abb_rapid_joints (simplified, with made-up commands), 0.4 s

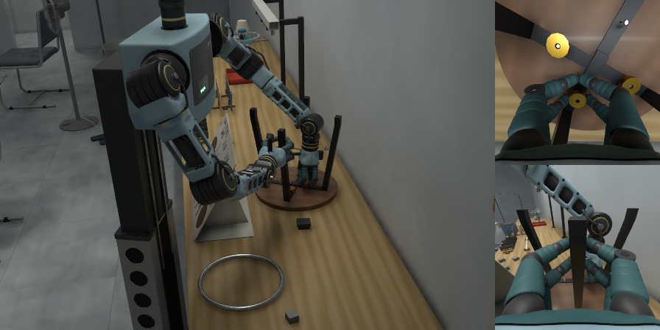R joints 24 1 -90 70 27 19 89, 272 281 251, 16 99 0, 99 -16 0, 15, tips 19 -15 130, 19 16 130, -19 16 130, -19 -15 130. L joints 15 57 -54 75 -115 55 121, 336 411 44, -9 -3 -100, -31 95 0, 0, tips 19 8 128, 19 -7 127, -19 -18 131, -19 19 131. Torso joints 918. Base. Camera 531 -1342 1025, -20 87 -46, 98 20 -5
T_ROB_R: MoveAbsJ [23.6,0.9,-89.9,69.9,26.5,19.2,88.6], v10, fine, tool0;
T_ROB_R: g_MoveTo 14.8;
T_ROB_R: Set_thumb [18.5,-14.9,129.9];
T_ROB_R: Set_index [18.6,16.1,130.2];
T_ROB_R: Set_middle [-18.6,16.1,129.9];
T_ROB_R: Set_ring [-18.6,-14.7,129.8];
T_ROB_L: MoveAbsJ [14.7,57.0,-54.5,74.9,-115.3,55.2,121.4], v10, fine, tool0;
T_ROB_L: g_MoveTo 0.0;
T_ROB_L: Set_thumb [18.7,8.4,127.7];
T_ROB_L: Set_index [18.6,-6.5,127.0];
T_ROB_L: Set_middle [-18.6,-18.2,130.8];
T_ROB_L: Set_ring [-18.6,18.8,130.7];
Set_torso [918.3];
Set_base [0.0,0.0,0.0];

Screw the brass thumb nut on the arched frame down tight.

T_ROB_R: MoveAbsJ [23.4,1.1,-89.8,70.1,26.5,19.2,88.4], v10, fine, tool0;
T_ROB_R: g_MoveTo 0.2;
T_ROB_R: Set_thumb [18.5,-7.7,127.6];
T_ROB_R: Set_index [18.6,-0.8,123.3];
T_ROB_R: Set_middle [-18.6,-0.6,122.9];
T_ROB_R: Set_ring [-18.6,0.9,123.0];
T_ROB_L: MoveAbsJ [19.8,58.8,-62.7,75.6,-119.3,53.4,64.6], v100, fine, tool0;
T_ROB_L: g_MoveTo 9.7;
T_ROB_L: Set_thumb [18.7,14.2,130.3];
T_ROB_L: Set_index [18.6,-13.8,130.0];
T_ROB_L: Set_middle [-18.6,-13.1,129.7];
T_ROB_L: Set_ring [-18.6,13.7,129.6];
Set_base [0.0,0.1,0.0];
